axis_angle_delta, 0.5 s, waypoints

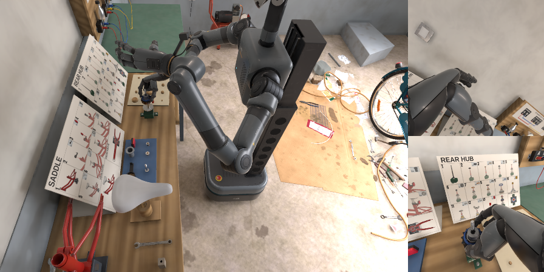R 581 -6 931, 24 51 -82, 82 -56 -11, 28, tips 18 16 124, 26 76 125, 6 45 63, -14 42 56. L 548 169 1321, 39 -91 -16, -92 -38 -8, 96, tips 17 13 122, 29 -106 123, 6 -107 125, -18 -107 121. Base. Camera 404 876 1754, -9 -60 -79, -100 6 7

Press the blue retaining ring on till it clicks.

right position: 0.1 0.0 1.2; rotation: -0.24 -0.52 -0.82 1.9; gripper: 2.9; thumb: 0.0 0.0 0.0; index: 0.0 0.0 0.0; middle: 0.0 -0.2 0.7; ring: 0.0 -0.1 0.5
left position: 0.0 -0.1 0.0; rotation: -0.77 0.36 0.52 0.3
base: 0.0 0.0 0.0
